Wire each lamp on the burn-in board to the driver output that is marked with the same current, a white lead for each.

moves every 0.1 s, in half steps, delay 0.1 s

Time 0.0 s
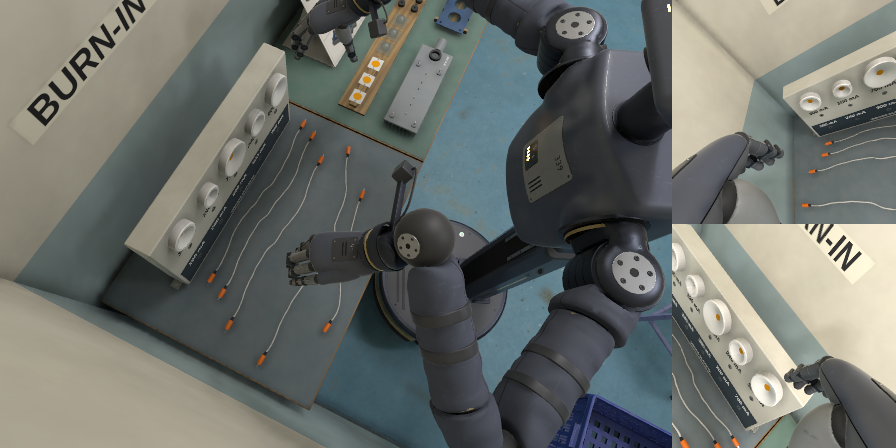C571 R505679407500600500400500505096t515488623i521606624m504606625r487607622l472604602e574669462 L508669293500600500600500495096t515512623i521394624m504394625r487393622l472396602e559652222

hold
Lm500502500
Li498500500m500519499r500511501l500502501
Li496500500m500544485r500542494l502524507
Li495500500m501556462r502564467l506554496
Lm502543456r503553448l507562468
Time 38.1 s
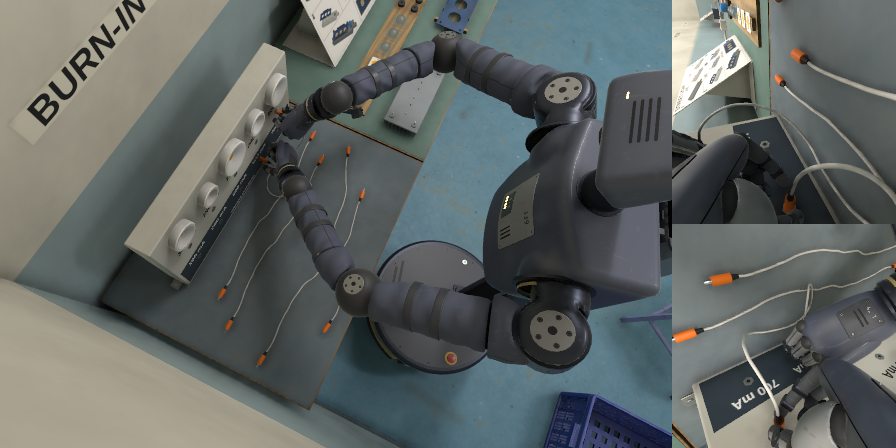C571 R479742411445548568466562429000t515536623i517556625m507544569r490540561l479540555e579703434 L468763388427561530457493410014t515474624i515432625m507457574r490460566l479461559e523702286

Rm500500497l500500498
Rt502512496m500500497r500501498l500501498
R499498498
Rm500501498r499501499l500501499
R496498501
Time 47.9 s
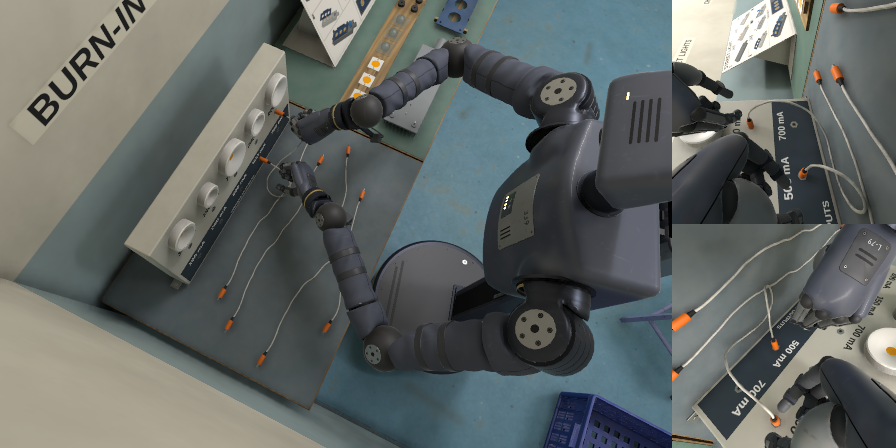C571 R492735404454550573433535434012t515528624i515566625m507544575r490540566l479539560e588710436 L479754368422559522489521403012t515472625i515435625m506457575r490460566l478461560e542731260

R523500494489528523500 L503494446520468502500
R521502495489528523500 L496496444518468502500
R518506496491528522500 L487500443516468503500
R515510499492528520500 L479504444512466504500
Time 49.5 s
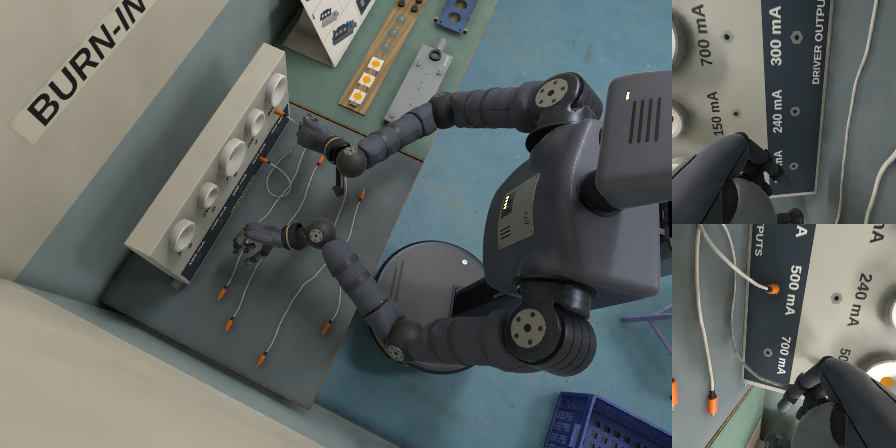C571 R499751408510555583401497513013t515527624i516566625m507544575r490540566l479539560e584731411 L455758317441560445576518438012t515472625i515435625m506457575r490460566l478461560e552739266

R490534514492528503500 L458508451493470485500
R490528514492524503500 L461508454496472489500
R491524511495520504500 L468506462497478492500
R494516508497512503500 L478504474498486494500
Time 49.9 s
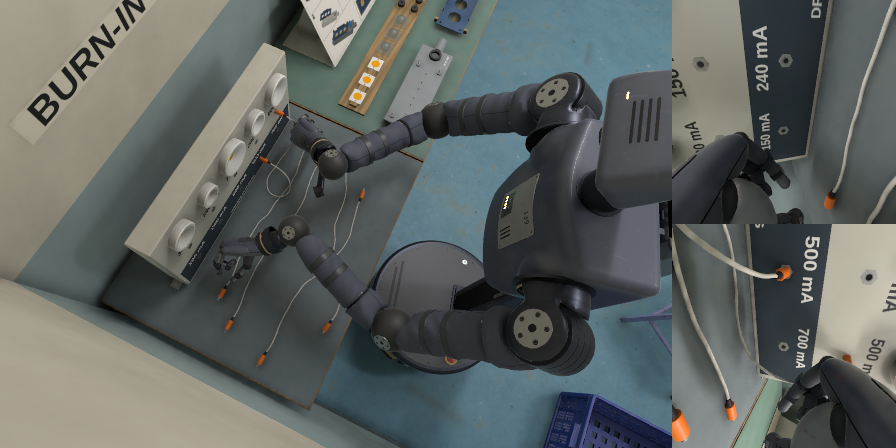C571 R497759411526560576406498534013t515527624i516566625m507544575r490540566l479539560e579732404 L447760305463561431590506457012t515472625i515435625m506457575r490460566l478461560e544733272

R499506503499504503500 L492500488499494498500
R500500500
hold
hold
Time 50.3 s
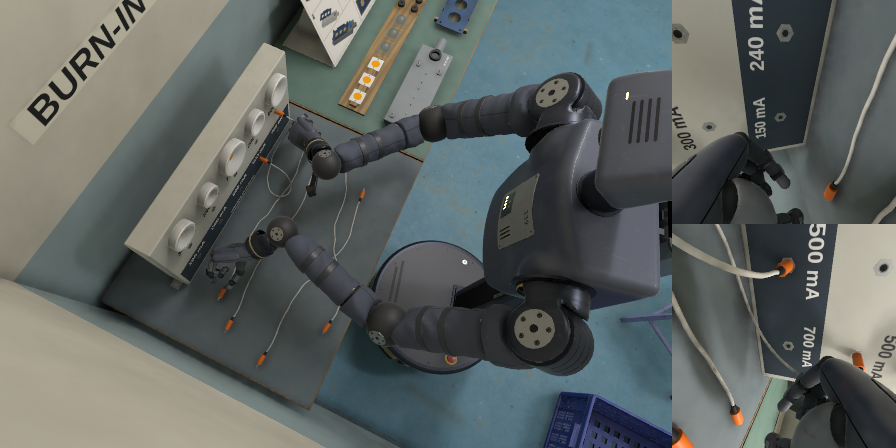C571 R497761412529561574408496539013t515527624i516566625m507544575r490540566l479539560e577732402 L444761301469562428593503463012t515472625i515435625m506457575r490460566l478461560e542730274

R501524504500504500500 L499524496500504500500
R503546508497506499500 L497548492500510500500
R502552506497506499500 L499554492500512500500
R501546504500506500500 L499548492501510502500
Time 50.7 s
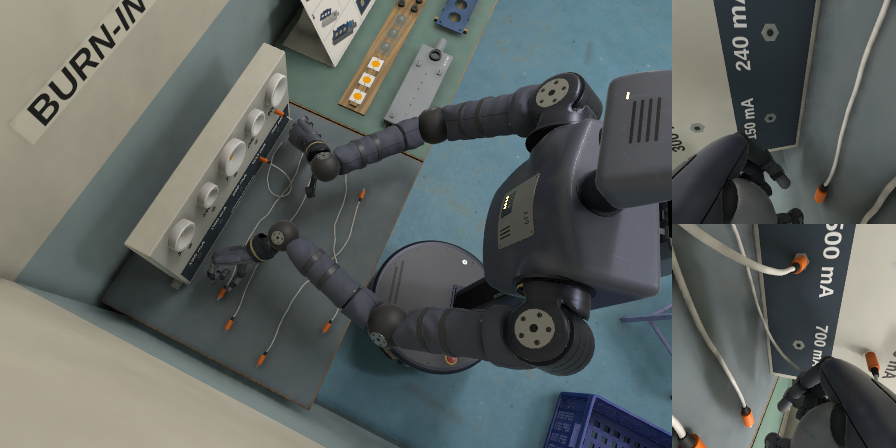C571 R497766413531561573409497541013t515527624i516566625m507544575r490540566l479539560e578732400 L444766301466561429591503459012t515472625i515435625m506457575r490460566l478461560e543732272

R501536504 L500538494
R501526504 L499526498
L501512502
R500506500
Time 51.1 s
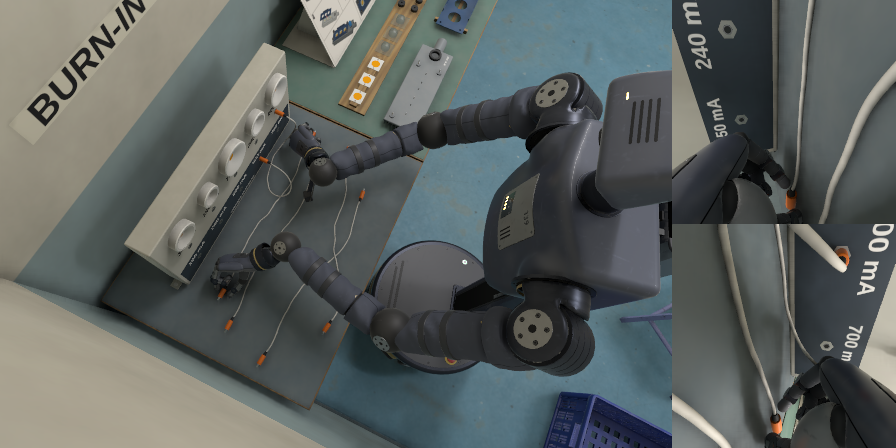C571 R497774414533561572410497544013t514527624i516566625m507544575r490540566l479539560e577733398 L444774299463561430589504455012t513473624i515435625m506457575r490460566l478461560e544733271

hold
Lt503500500
Rt502504500i500497500 Lt503495500i500503500
R501504502i500496500
Lt502494500i500504500
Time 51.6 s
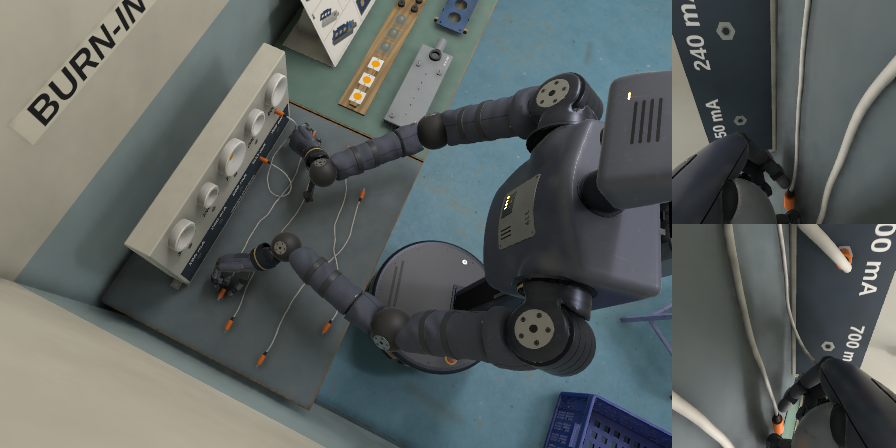C571 R497774414533561572410497544012t513528624i515566625m507544575r490540566l479539560e577733397 L444774300462561430589504455012t513472624i515435625m506457575r490460566l478461560e544733271

Rt502504500i501495500 Lt502494500i500504500
Rt502504500i501494500 Lt502494500i500504500
Rt502504500 Lt502494500i500505500
Rt502504500i501493499 Lt502494500i501506500
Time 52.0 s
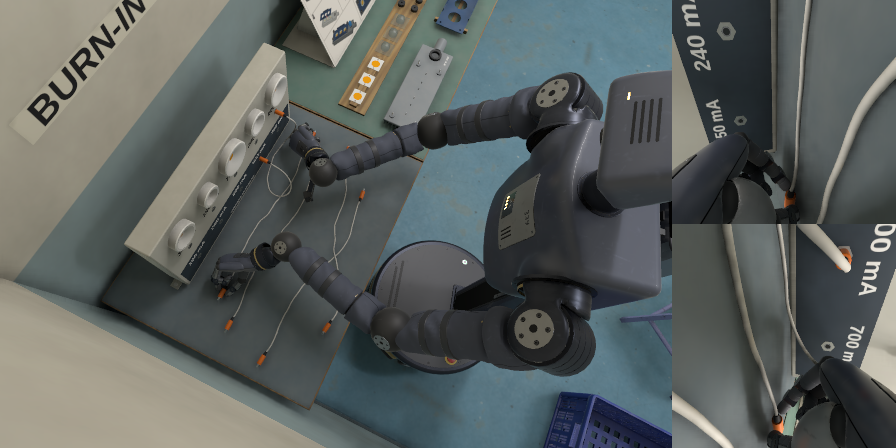C571 R497774414533561572410497544008t513531624i515564626m507543575r490540566l479539560e577733397 L444774300462561430589504455005t513467625i515437626m506457575r490460566l478461560e544733271

Rt501504500i501492499 Lt502494500i501507500
R502504499t501504500i501492499 Lt502499499i501508499
Rt501505500i501492499 Lt502494498i501507498m500500499r500500499l501500499
Rt501500500i501494499 Lt502489496i502512495m500500497r500500497l501499498
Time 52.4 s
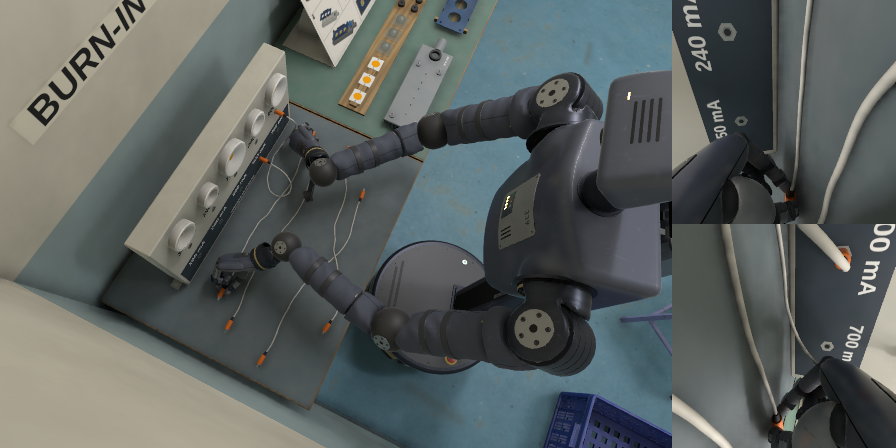C571 R497774414532561572410496544002t514535624i515560626m507543575r490540566l479539560e577733397 L444774300462561431589504455000t513463625i515440627m506457575r490460566l478461560e544733271

Rt502506498i502490497m500500499r500500499 Lt503484495i503515494l501500497
Rt502511496i503485495m500500497r500500497l501500498 Lt502485495m500500497r500500497
Rt502515496i503482494 Lm500500497r500500497l501500497
Rt502514496m500500497r500500497l501500497 Lm500500497r500500497
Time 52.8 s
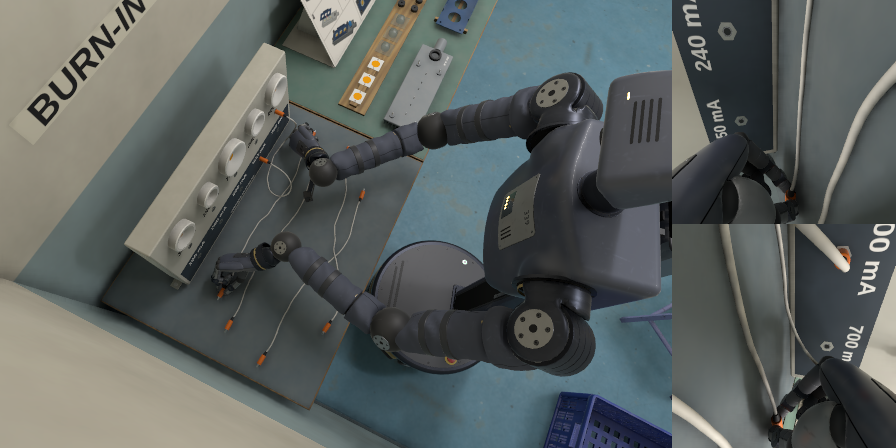C571 R497774414532561572410496544000t514536624i516558626m507544574r490540565l479539559e577733398 L443774300462561431589504455000t514462624i516441626m506456572r490460564l479461557e544733271

Rm500500497r500500497l501500497 Lm500500497r500500497l501500498
Rm500500497 Lm500500497r500500497l500500498
Rm500500497r500500497l500500498
Rm500500497r500500497l500500498 Lm500500497r500499497l500500498
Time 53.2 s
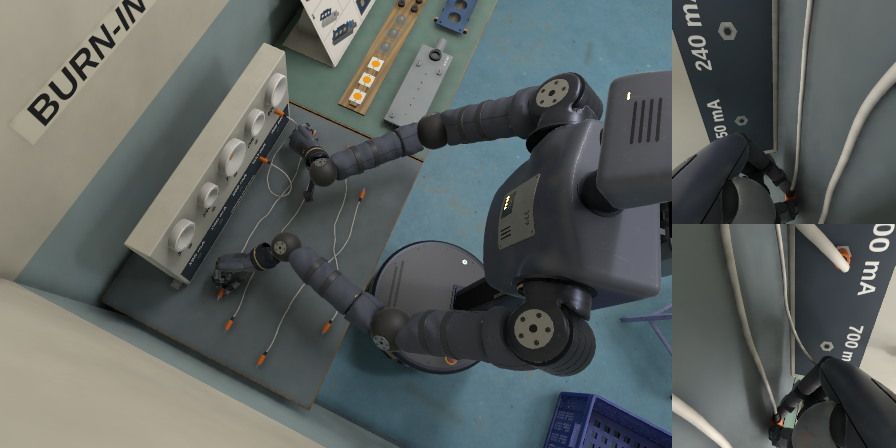C571 R497774414532561572410496544000t514537624i516558627m507544569r490540561l479539555e577733398 L443774300462561431589505455000t514462624i516441626m506456568r490460560l479461554e544733271

hold
Ri503483494m500500497r500501497l500501498 Lm500500497l500499498
hold
R502504499m500500497l500501498 Lm500499498r499499499
R499494498 L503496501499502496500
